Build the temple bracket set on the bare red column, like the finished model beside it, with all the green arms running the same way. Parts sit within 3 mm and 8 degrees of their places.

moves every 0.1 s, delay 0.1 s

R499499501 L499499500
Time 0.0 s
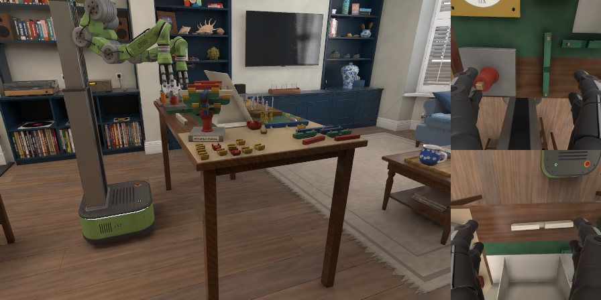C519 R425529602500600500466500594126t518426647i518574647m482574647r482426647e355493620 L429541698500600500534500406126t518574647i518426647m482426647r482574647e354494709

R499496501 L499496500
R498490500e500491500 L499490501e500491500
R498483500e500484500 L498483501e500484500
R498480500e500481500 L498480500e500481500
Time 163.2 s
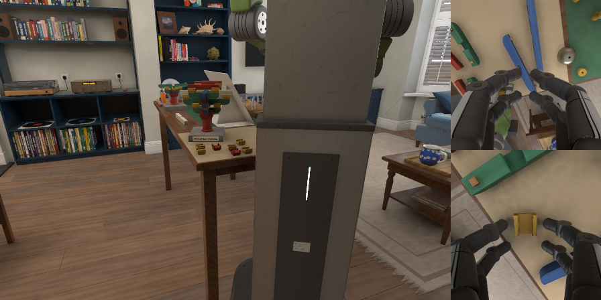C519 R628577562500600500400500509047t518468646i518531647m482531647r482469647e618504486 L595539578500600500496500600011t518513646i518487647m482487647r482513647e547484517

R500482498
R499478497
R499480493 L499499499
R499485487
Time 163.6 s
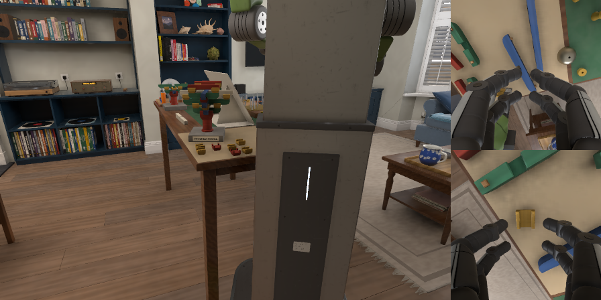C519 R627569561500600500400500509048t518468646i518532647m482532647r482469647e617502484 L595539578500600500496500600011t518513646i518487647m482487647r482513647e547484517

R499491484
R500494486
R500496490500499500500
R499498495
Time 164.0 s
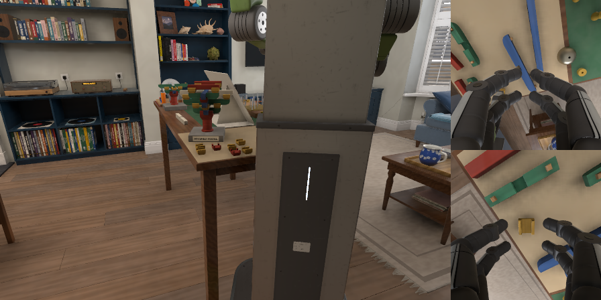C519 R627566555500600500400500509048t518468646i518532647m482532647r482469647e617502478 L595539578500600500496500600011t518513646i518487647m482487647r482513647e547484517

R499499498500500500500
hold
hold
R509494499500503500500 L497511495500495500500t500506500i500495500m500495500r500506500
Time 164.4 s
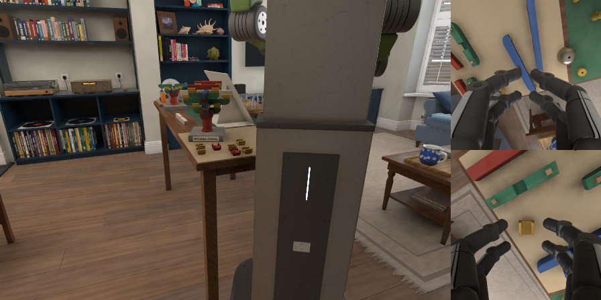C519 R627566555500600500400500509048t518468646i518532647m482532647r482469647e617502478 L595539578500600500496500600011t518513646i518487647m482487647r482513647e547484517

R520489500500507500500 L495524490500489500500t500511500i500489500m500489500r500511500
R532490500500510500500 L492536485500483500500t500512500i500488500m500488500r500512500
R540495500500512500500 L491544482500479499500
R540502500500512500500 L491545482500479500500
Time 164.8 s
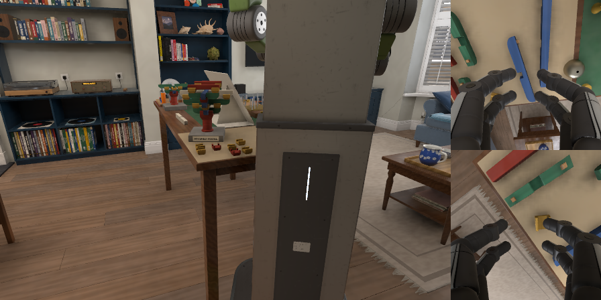C519 R640563555500600500403500522048t518468646i518532647m482532647r482469647e619501480 L592554573500600500473500596034t518525647i518476647m482476647r482524647e544493512

R534507500500510500500 L492538484500482500500
R525507500500507499500 L494528488500487500500
R517506500500505499500e505498505 L495520491500491500500
R508503499e503498503 L497510495501495500500
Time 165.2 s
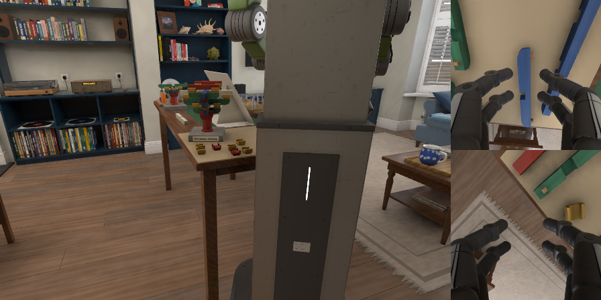C519 R652566554499600500406500534048t518468646i518532647m482532647r482469647e623501483 L589567568500600500453500588036t518526647i518474647m482474647r482526647e541499508

R502500499e501499501
Re500500500 L499499499500500499500
hold
hold
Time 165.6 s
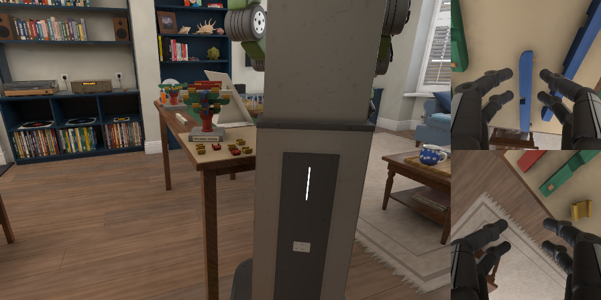C519 R653566554500600500406500534048t518468646i518532647m482532647r482469647e623501483 L589568567500600500452500588036t518526647i518474647m482474647r482526647e540499507

L500508500
L501517500500499500500
L501520499
L500518499
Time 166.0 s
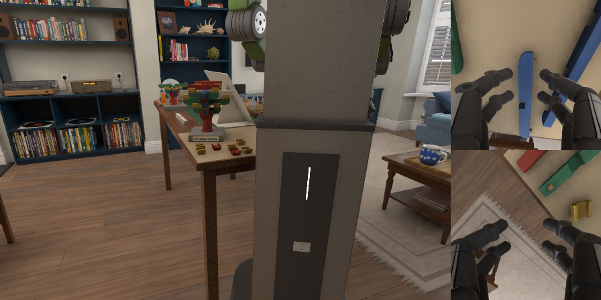C519 R653566554500600500406500534048t518468646i518532647m482532647r482469647e623501483 L590574568500600499451501587036t518526647i518474647m482474647r482526647e541500508

L500514499501500500500
L499510499
L499505498
L499501499
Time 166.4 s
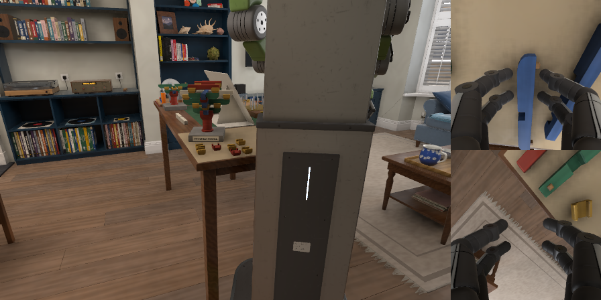C519 R653566554500600500406500534048t518468646i518532647m482532647r482469647e623501483 L590579567500600500451500587036t518526647i518474647m482474647r482526647e542501509

hold
Lt500497500i500503500m500503500r500496500
Lt500492500i500506500m500505500r500494500
L499499499t500495500m500505500
Lt500495500i500506500m500505500r500494500
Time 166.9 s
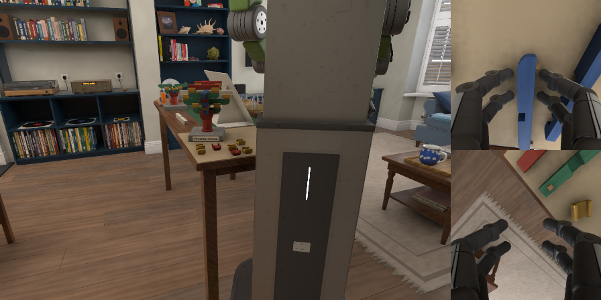C519 R653566554500600500406500534048t518468646i518532647m482532647r482469647e623501483 L590579567500600500451500587028t518521647i518477647m482477647r482522647e542501509

Lt500496500i500506500m500505500r500495500
Lt500499500i500502500m500501500r500498500
Lt500494498i500510496m500509497r500490496
Lt500489495i500518492m500517493r500482492
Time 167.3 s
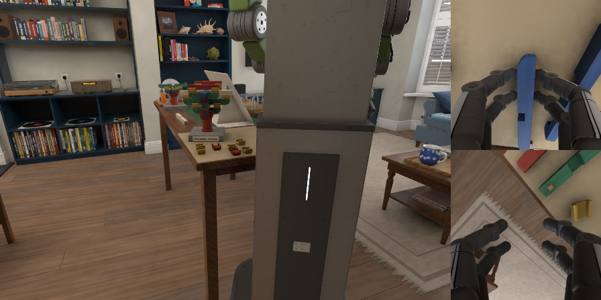C519 R653566554500600500406500534048t518468646i518532647m482532647r482469647e623501483 L590579567500600500451500587022t518519647i518481647m482480647r482519647e542501509

Lt500485494i500522490m500521491r500478490
Lm500521491
Lt500486494i500521491r500479491
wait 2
L499489499
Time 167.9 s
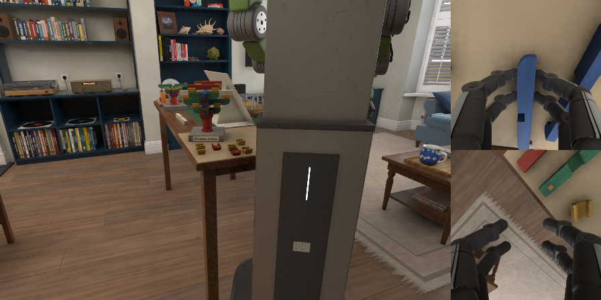C519 R653566554500600500406500534048t518468646i518532647m482532647r482469647e623501483 L590579567500600500451500587019t518517646i518483646m482482646r482517646e542501509

L499477499
L501463500
L503453500
L505445500
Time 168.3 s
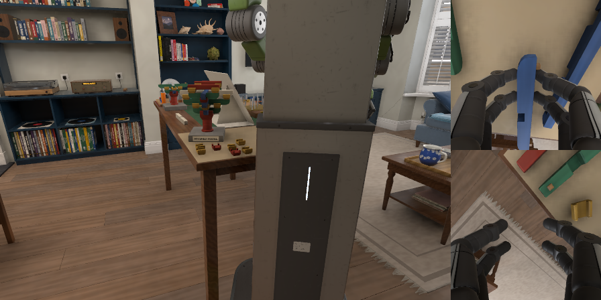C519 R653566554500600500406500534048t518468646i518532647m482532647r482469647e623501483 L590570567500600500451500587019t518517646i518483646m482482646r482517646e541500508

L506441500499501501500
L507439501
L507439502500501500500
L507439501500502500500
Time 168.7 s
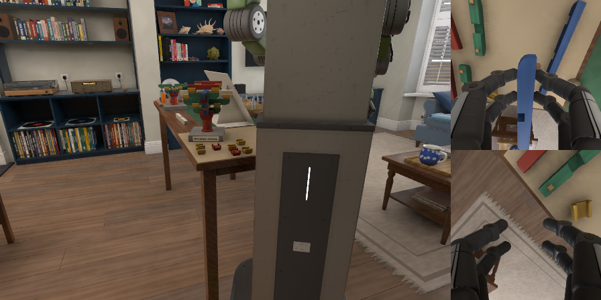C519 R653566554500600500406500534048t518468646i518532647m482532647r482469647e623501483 L593542568500600500452500588019t518517646i518483646m482482646r482517646e544490510

L507439500
L507439501
L507442501499501500500
L507450500
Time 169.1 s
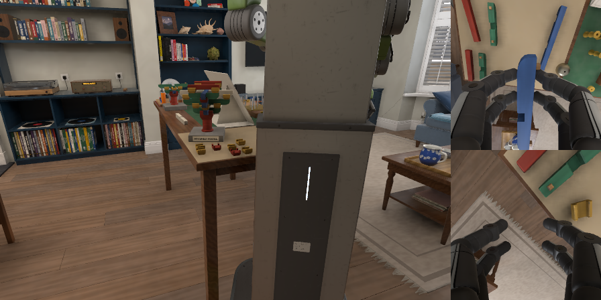C519 R653566554500600500406500534048t518468646i518532647m482532647r482469647e623501483 L596517569500600501453500588019t518517646i518483646m482482646r482517646e548475513

L507462497500501500500
L512477490500503500500
L517489484500505500500
L515496485502505501500
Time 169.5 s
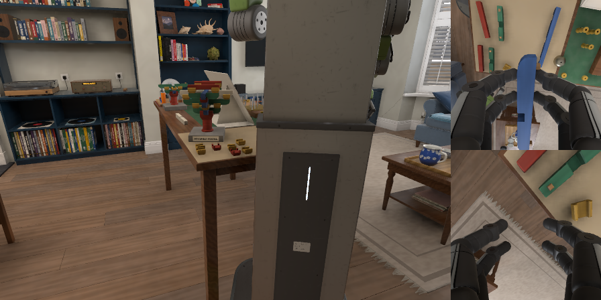C519 R653566554500600500406500534048t518468646i518532647m482532647r482469647e623501483 L601503566500600500457500590019t518517646i518483646m482482646r482517646e551466513

L510498490506505503500
Re500501501 L499500502514503506500e500495485
L489501515522502509500
L482500522528501511500
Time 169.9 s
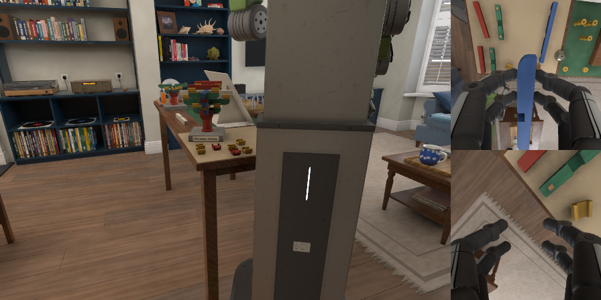C519 R653566554500600500406500534048t518468646i518532647m482532647r482469647e623501483 L604503565494599515462484591019t518517646i518483646m482482646r482517646e551466507

L479501525531501513500
L479501527533501514500
L479501527533501514500
L478501527533502514500
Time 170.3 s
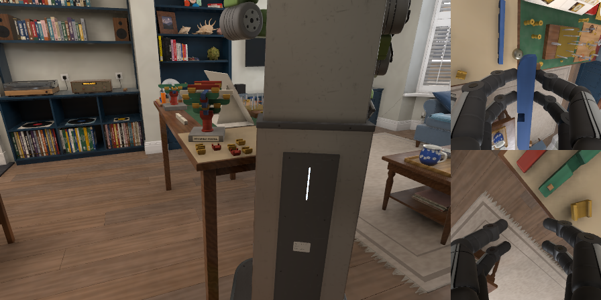C519 R653566554500600500406500534048t518468646i518532647m482532647r482469647e623501483 L596503578479579557471439574019t518517646i518483646m482482646r482517646e548478500

L478502528533502514500
L477503528534501513500
L478503527533501513500
L480503524529502512500
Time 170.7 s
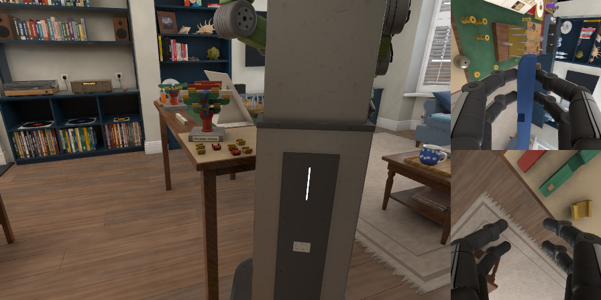C519 R653566554500600500406500534048t518468646i518532647m482532647r482469647e623501483 L587503592469539587486408536019t518517646i518483646m482482646r482517646e542490495

L483502521525502511500
L487501515519501508500
L491501510513501505500
L494501505507500503500
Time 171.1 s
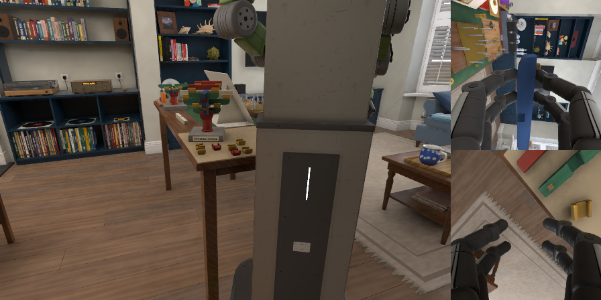C519 R653566554500600500406500534048t518468646i518532647m482532647r482469647e623501483 L582502601469504595499400504019t518517646i518483646m482482646r482517646e539496495

hold
hold
L499499498
R499498500t500502501i500497500m500497500r500503500
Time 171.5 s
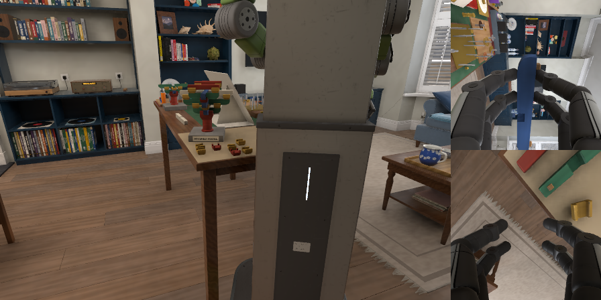C519 R653566554500600500406500534048t518468646i518532647m482532647r482469647e623501483 L581503602468500595501400500019t518517646i518483646m482482646r482517646e539497496

R500490504500499500500t500504501i500495500m500495500r500505500
R500480509500497500500t500504500i500495500m500495500r500505500
R501468515500495500500t500506500i500495500m500495500r500505500
R502459520500494500500t500504499i500496499m500496499r500504499
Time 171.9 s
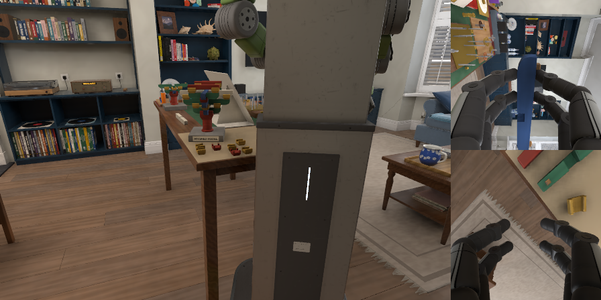C519 R653559558500600500405500530039t518472647i518527647m482527647r482474647e624499487 L581503602468500595501400500019t518517646i518483646m482482646r482517646e539497496

R502451524500492500500t500507499i500491498m500491498r500509498
R501448525500491500500t500501500i500498500m500498500r500502500
R501446526500491500500t500504499i500495499m500495499r500505499
R502445526500491500500t500499501i500503501m500503501r500497501
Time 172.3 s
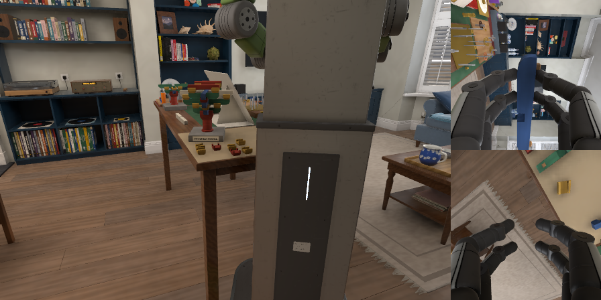C519 R655537569500600500402500518029t518477646i518522646m482522646r482479646e628488498 L581503602468500595501400500019t518517646i518483646m482482646r482517646e539497496

R502446526500492500500
R502446526500492500500i500503501
R502446525500491500500t500499500
R501446525500491499500
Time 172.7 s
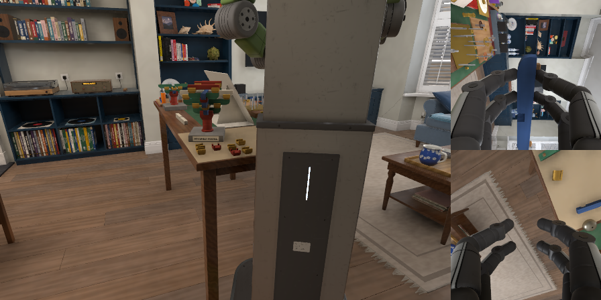C519 R657514581500600500400500505032t518476647i518524647m482524646r482477646e632472511 L581503602468500595501400500019t518517646i518483646m482482646r482517646e539497496

R501446525500491499500
R501449524500491500500
R499457520501491500500
R496468515501490500500
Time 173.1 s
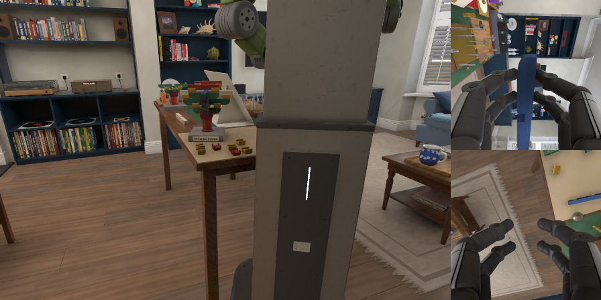C519 R658493592500600500400500492032t518476647i518524647m482524646r482477646e634454522 L581503602468500595501400500019t518517646i518483646m482482646r482517646e539497496

R489482509500484500500
R481493505500476500500
R476498504501470500500
R473500504501467500500e488502504
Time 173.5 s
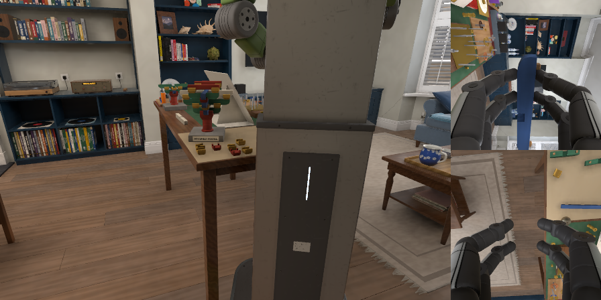C519 R652488596500600500409500459032t518476647i518524647m482524646r482476647e632448524 L581503602468500595501400500019t518517646i518483646m482482646r482517646e539497495

R472500504500466500500e488503505
R472499505500466500500e488501505
R473498508501466500500
R472500511500466500500
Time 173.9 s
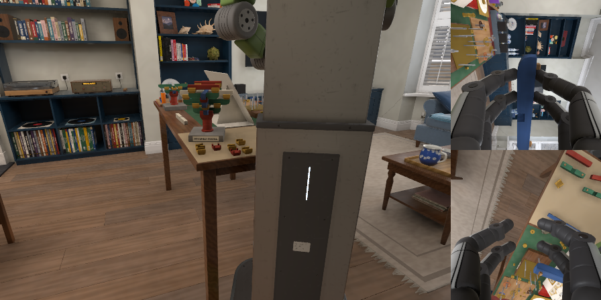C519 R640488599500600500440500420032t518476647i518524647m482524646r482476647e626448526 L581503602468500595500400500019t518517646i518483646m482482646r482517646e539497495

R472499516500466500500e488496516 Le501499501
R472499519501466500500e488496519
R472499521501465500500e488495519
R472499521501466500500e487491519
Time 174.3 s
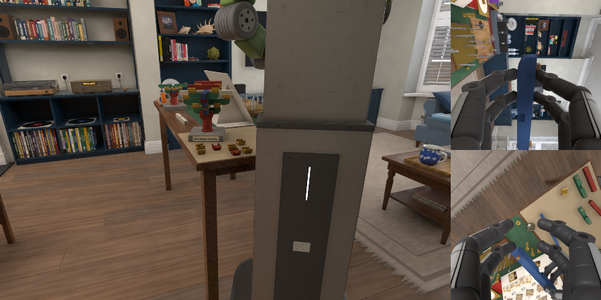C519 R629489608500600500488500401032t518476647i518524647m482524646r482476647e621445534 L581503602468500595500400500019t518517646i518483646m482482646r482517646e539497495

R474499519501469500500e488491518
R476498515501473500500e489495516 Le501499501
R473499506501481500500e487500508
R470498497501490500500e485503500
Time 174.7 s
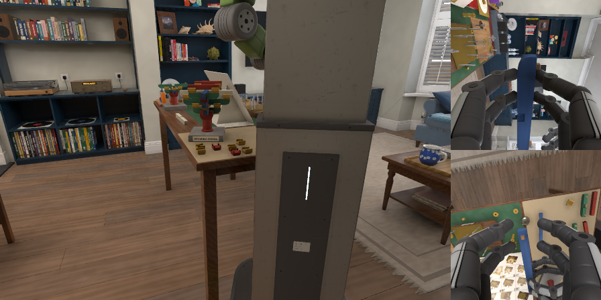C519 R618488615500600500528500404032t518476647i518524647m482524646r482476647e616442540 L581503602468500595500400500019t518517646i518483646m482482646r482517646e539497495

R468499490
R468499487
R474499488500500500500
R482500491
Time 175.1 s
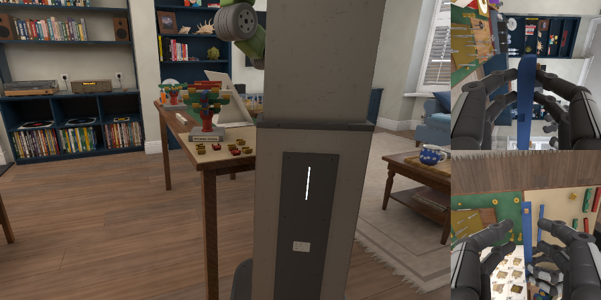C519 R605488612501600500531500405032t518476647i518524647m482524646r482476647e610445537 L581503602468500595500400500019t518517646i518483646m482482646r482517646e539497495

R491500495
hold
R500499499
hold
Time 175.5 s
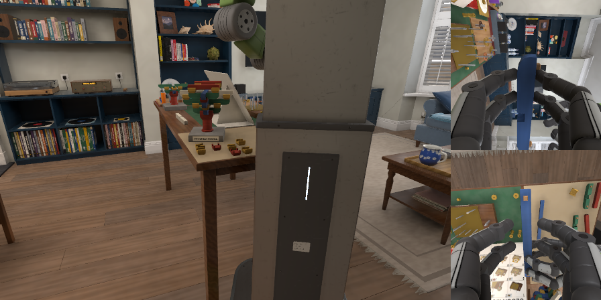C519 R602489611500600500531500405032t518476647i518524647m482524646r482476647e609445536 L581503602468500595500400500019t518517646i518483646m482482646r482517646e539497495

R500500498
R500508498
R501516498500499500500
R501519498
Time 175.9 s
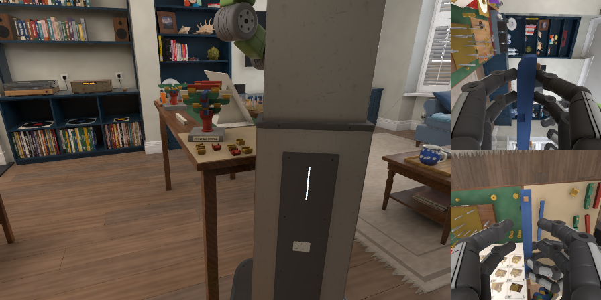C519 R603492611500600500532500405032t518476647i518524647m482524646r482476647e609448536 L581503602468500595500400500019t518517646i518483646m482482646r482517646e539497495

R501519498500499501500
R500515498
R500511498
hold
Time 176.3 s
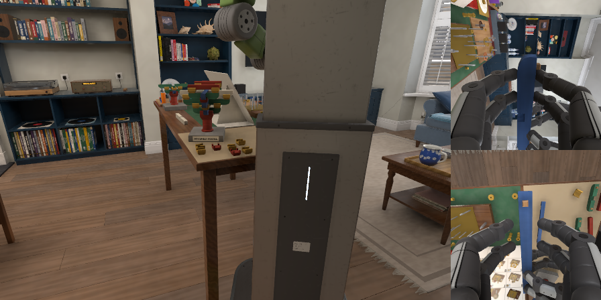C519 R603499611499600500532500405032t518476647i518524647m482524646r482476647e609453536 L581503602468500595500400500019t518517646i518483646m482482646r482517646e539497495

R500501498
hold
Rt500506500i500494500m500495500r500505500
Rt500511500i500490500m500490500r500510500
Rt500503499i500495499m500495499r500505499
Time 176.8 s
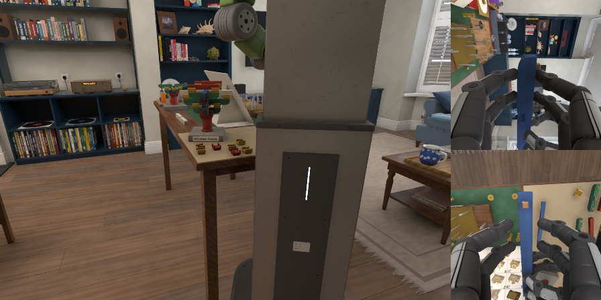C519 R603500611499600500532500405027t518479647i518522647m482522646r482478647e609453536 L581503602468500595500400500019t518517646i518483646m482482646r482517646e539497495

Rt500501500i500499500m500499500r500501500
Rt500503500i500496500m500497500r500503500
Rt500504499i500495499m500496499r500504499
Rt500508498i500490497m500490497r500510497
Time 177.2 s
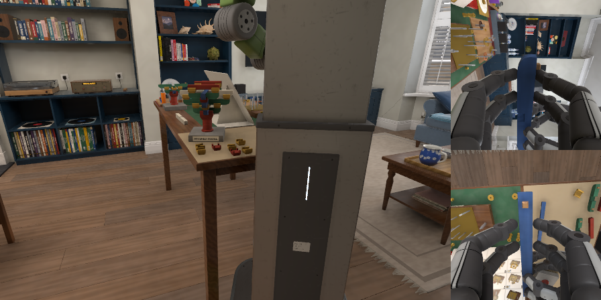C519 R603500611499600500532500405017t518484647i518517647m482517646r482483646e609453536 L581503602468500595500400500019t518517646i518483646m482482646r482517646e539497495

Rt500501500i500499500m500501500r500501500
Rt500504499i500494498m500495499r500505499
Rt500508497i500488496m500490497r500510496
Rt500511495i500484493m500485494r500515494
Rt500510496i500485494
Rm500487495
Rr500513495
Lt500485494m500521491r500480492
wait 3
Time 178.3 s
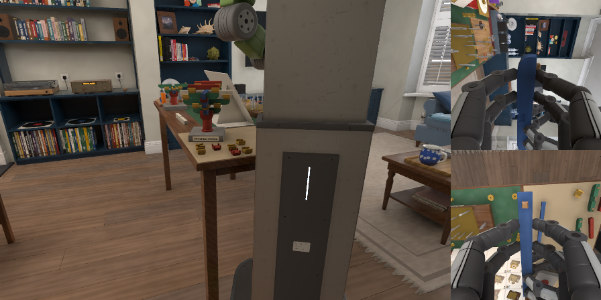C519 R603500611500600500532500405013t518486646i518515646m482515646r482486646e609453536 L581503602468500595500400500019t518517646i518483646m482482646r482517646e539497495

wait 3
Lt500492497i500511496m500511496r500490496
R500499498 Lt500499500i500501500m500501500r500499500
Lt500501500i500499500m500499500r500501500
Lt500502500i500499500m500499500r500501500
Lt500502500i500498500m500498500r500502500
Lt500503500i500498500m500498500r500502500
Lt500509500i500491500m500491500r500510500
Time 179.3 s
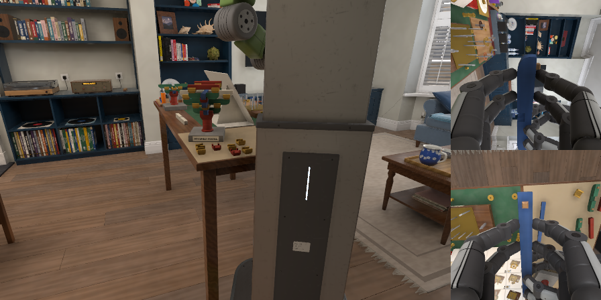C519 R603500611500600500532500405013t518486646i518515646m482515646r482486646e609454536 L581503602468500595500400500024t518520646i518480646m482480646r482519646e539497495

Lt500509500i500491500m500491500r500510500
Li500492500
Lt500503500
Lr500502500
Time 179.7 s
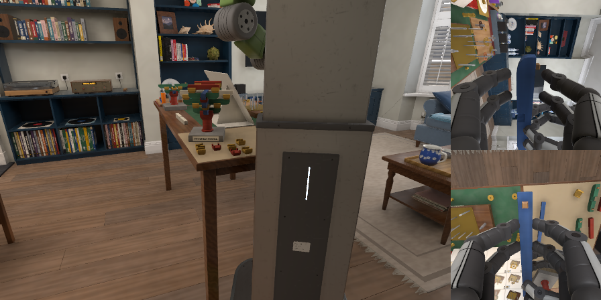C519 R603500611500600500532500405013t518486646i518515646m482515646r482486646e609454535 L581503602468500595500400500043t518529646i518471647m482471646r482529646e539497495

hold
L501499494
L504499486
L506499477
L505499472
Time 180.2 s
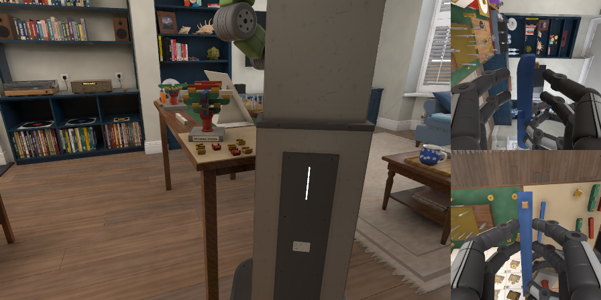C519 R603500611500600500532500405013t518486646i518515646m482515646r482486646e609454535 L582503598468500595500400500044t518529646i518470647m482470646r482530646e538498493

L497500470
L484500470
L471500468
L461499465
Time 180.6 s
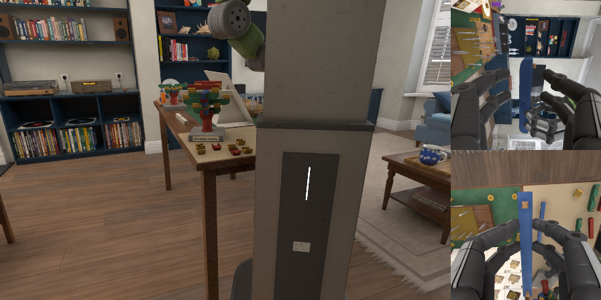C519 R603500611499600500532500405013t518486646i518515646m482515646r482486646e609454536 L578503585469500595500400501044t518529646i518470647m482470646r482530646e529499485

L460499466
L466499472500499499500
L473498485496496495500
L479496500489492489500
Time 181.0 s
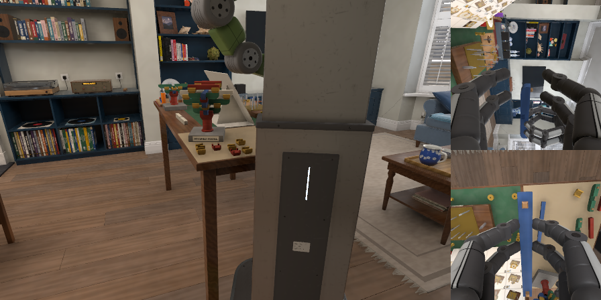C519 R603499611500600500532500405013t518486646i518515646m482515646r482486646e609454536 L564502574469501595499400501044t518529646i518470647m482470646r482530646e515499478

L480493512483489483500
L479492517480488480500
Re500501501 L477492518479487478500e520482517
L475491518478487478500
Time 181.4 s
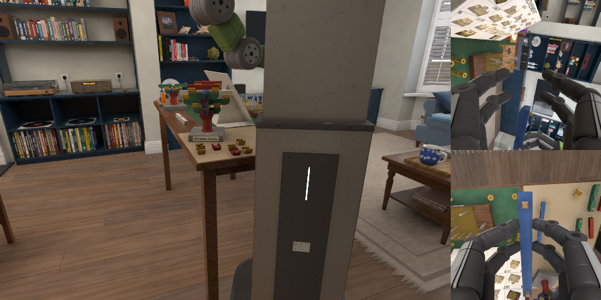C519 R603500611500600500532500405013t518486646i518515646m482515646r482486646e609454536 L553501579459536584473407526044t518529646i518470647m482470646r482530646e520493481

L475491519477487478500
L474492518477487478500
L474491519478487477500e515481546
L475491520478487478500e508481554
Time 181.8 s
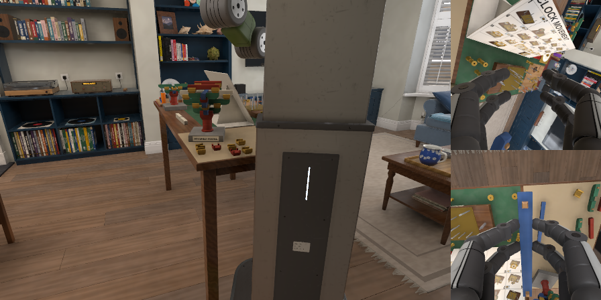C519 R603500611500600500532500405013t518486646i518515646m482515646r482486646e609454536 L543499586461570560443430544044t518529646i518470647m482470646r482530646e526486491

L475491520478487478500
L474492519479487478500
L475494517480488480500
L478494514483490482500
